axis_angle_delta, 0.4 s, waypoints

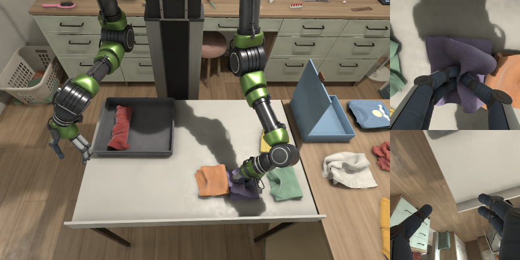R 465 -351 162, 42 0 -91, 20 98 9, 77, tips 0 -48 145, 12 46 146, -12 46 146. L 523 270 37, 0 -1 -100, -1 -100 1, 0, tips 0 16 144, 12 1 145, -12 1 146. Base. Camera 828 35 868, -55 5 -83, 4 100 3

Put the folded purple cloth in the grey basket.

right position: 0.0 0.0 0.0; gripper: 7.8; thumb: 0.0 0.0 0.0; index: 0.0 0.0 0.0; middle: 0.0 0.0 0.0
left position: 0.0 -0.2 -1.4; rotation: -1.00 -0.06 -0.04 1.3; thumb: 0.0 -1.0 -0.4; index: 0.0 0.8 -0.4; middle: 0.0 1.0 -0.5
base: 0.0 0.0 0.0
